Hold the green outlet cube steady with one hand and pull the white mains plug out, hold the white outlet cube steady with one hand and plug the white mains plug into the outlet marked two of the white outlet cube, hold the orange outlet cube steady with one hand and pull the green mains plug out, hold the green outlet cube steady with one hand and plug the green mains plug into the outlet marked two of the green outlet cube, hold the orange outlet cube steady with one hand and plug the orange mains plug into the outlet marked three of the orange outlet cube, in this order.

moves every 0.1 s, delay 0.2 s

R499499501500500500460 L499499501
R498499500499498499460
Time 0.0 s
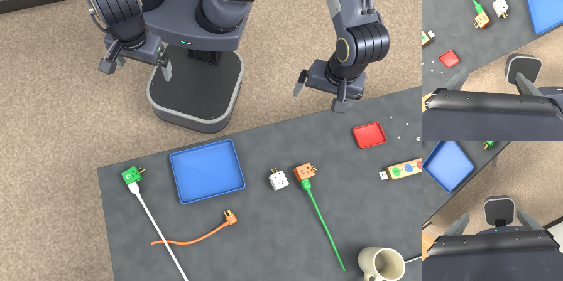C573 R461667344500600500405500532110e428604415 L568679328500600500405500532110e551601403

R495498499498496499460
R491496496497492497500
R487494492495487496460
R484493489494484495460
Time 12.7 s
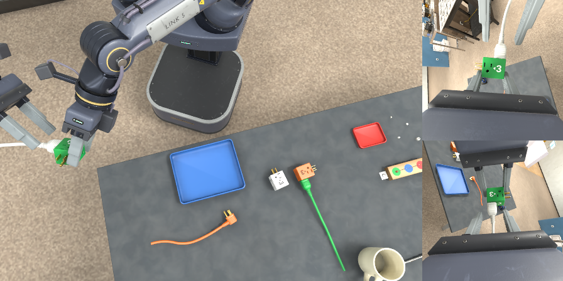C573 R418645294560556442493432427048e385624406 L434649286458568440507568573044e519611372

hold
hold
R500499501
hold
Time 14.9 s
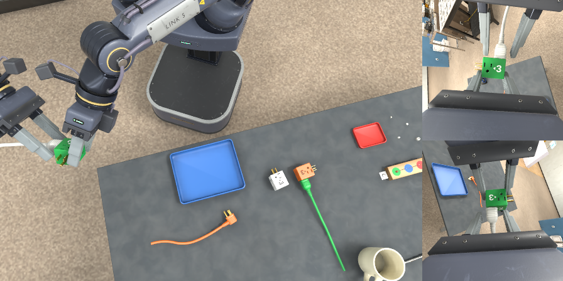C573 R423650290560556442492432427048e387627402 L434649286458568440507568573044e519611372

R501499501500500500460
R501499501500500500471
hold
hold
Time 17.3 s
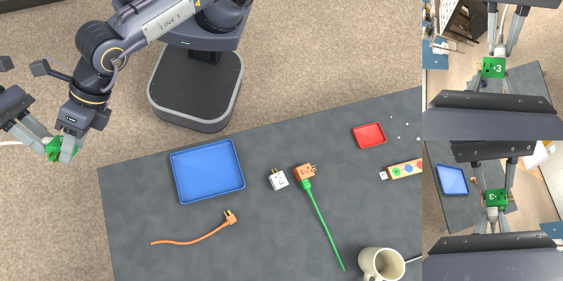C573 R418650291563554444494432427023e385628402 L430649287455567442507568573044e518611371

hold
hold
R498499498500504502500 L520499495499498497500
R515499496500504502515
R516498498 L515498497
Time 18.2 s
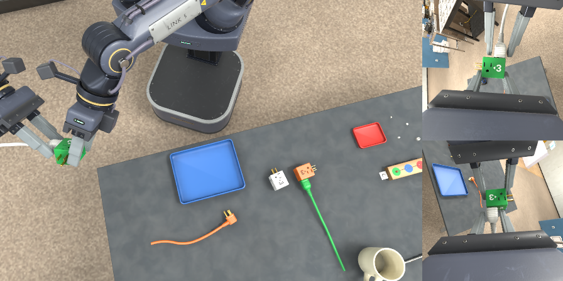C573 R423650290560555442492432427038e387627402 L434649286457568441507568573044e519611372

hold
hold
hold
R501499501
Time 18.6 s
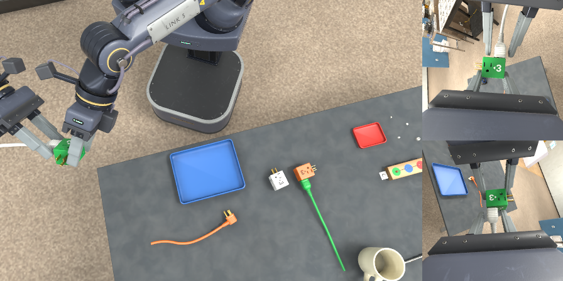C573 R423650290560555442492432427038e387627402 L434649286457568440507568573044e519611372

hold
hold
hold
hold
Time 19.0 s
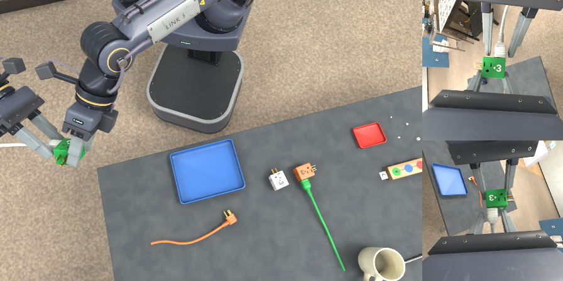C573 R423650290560555442492432427038e387627402 L434649286457568440507568573044e519611372

R500499501499499500500
R499500501499499500462
hold
hold
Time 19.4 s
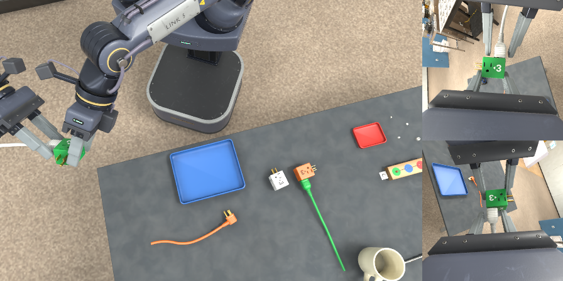C573 R423650290560555442493432427038e387627402 L434649286457568440507568573044e519611372

hold
hold
hold
hold
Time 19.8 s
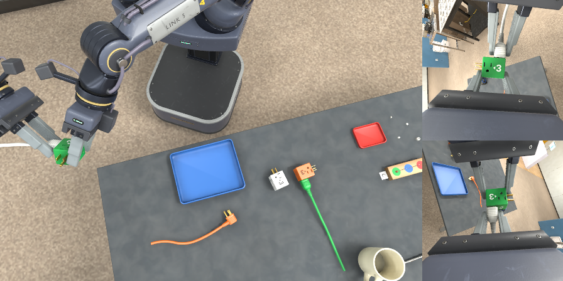C573 R422650290561555442493432427023e387627402 L434649286457568441507568573044e519611372

hold
R499499502 L502499501
R497499502 L504499501
R495499502 L506499501500500499500
R492499501500501501500 L508499500
R489499501 L509499499499499498500
R486499501 L511499499
R483499501
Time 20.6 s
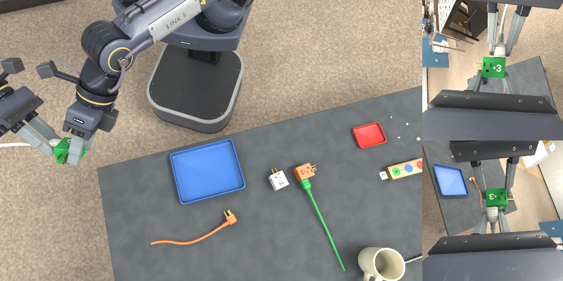C573 R422650290561555443494432427023e387627402 L434649286457568441508568573044e520611372

R479499501 L511499498500499498500
R475499501 L509500498500499498500
R472499501500503501500 L507499498
R484497503 L497498502500500501500
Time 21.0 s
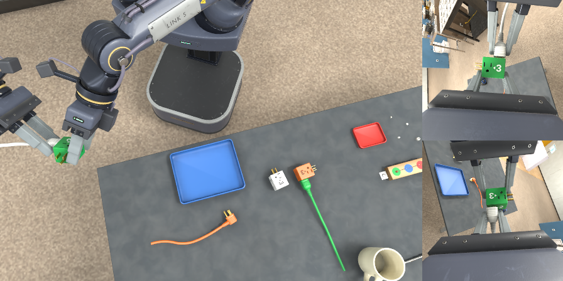C573 R421650290562554444494432427023e386628401 L434648287456568441507568573044e520611372

R490499503 L495499502
R494499502 L497500501
R497499502 L498499501
R499499501
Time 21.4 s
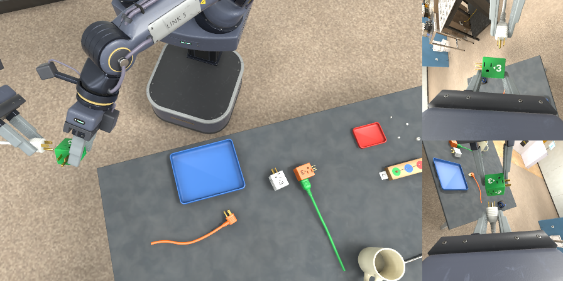C573 R412650291561555442493432427023e384629402 L435649286458568440507568573044e519611372

R500499501
hold
hold
hold
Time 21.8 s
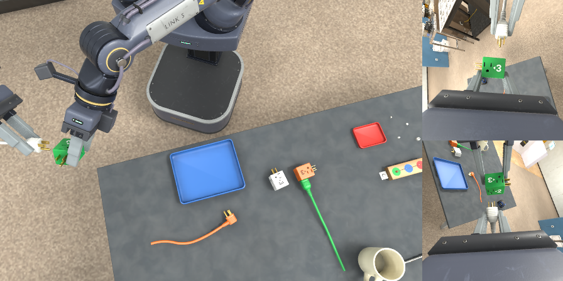C573 R411650291561555442493432427023e384629402 L434649286458568440507568573044e519611372

hold
hold
hold
hold
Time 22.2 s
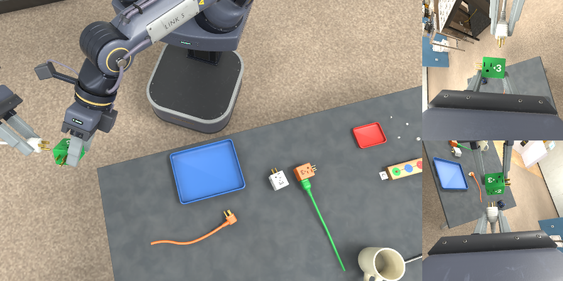C573 R411650291561555442493432427023e384629402 L434649286458568440507568573044e519611372

hold
hold
hold
hold
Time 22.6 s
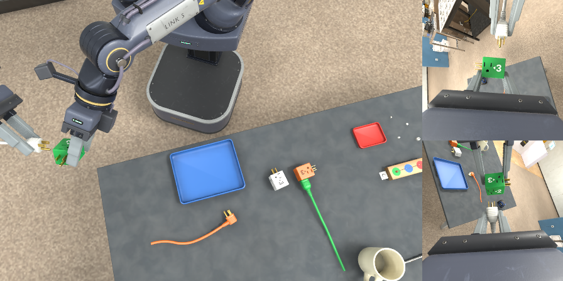C573 R411650291561555442493432427023e384629402 L434649286458568440507568573044e519611372

R494498503 L503505502502499501500
R487497504 L506513503504497502500
R486496505 L511525503508495503500
R491496506 L514535503512493505500
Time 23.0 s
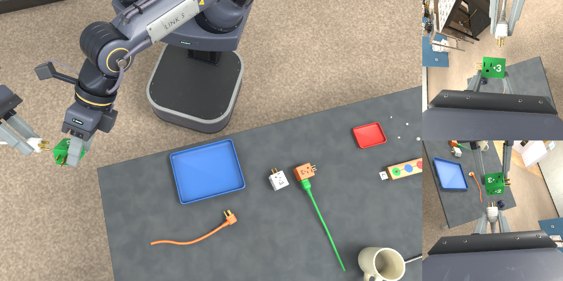C573 R411650291561555443493432427023e383629402 L434649286458569441506567574044e519611372

R496496505 L517542504515491505500
L518544504515490505500
L517544505515490504500e507511488
L517545504515489504500
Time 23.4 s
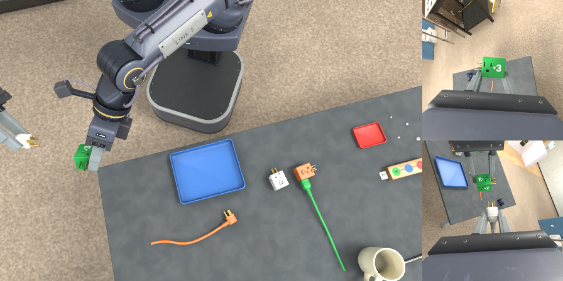C573 R406649292561555442493432427023e382630403 L438661287459574447497557582044e522612370

L517544504515489504500
L517542505514489503500
L518544505514489503500
L517543505514489502500
